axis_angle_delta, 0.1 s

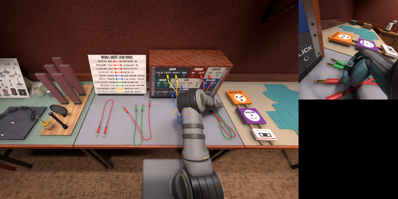R 548 -315 34, 54 -7 -84, -12 -99 0, 13, tips 14 22 91, 14 58 92, 5 36 62. Base. Head 0 49. Camera 18 158 709, 66 0 -75, 0 -100 0

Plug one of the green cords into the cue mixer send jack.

position: 0.5 0.0 0.0; rotation: 0.69 0.00 0.72 0.7; gripper: 2.1; thumb: -0.1 -0.7 0.0; index: -0.1 0.7 0.0; middle: 0.0 0.0 0.1
base: 0.0 0.0 0.0
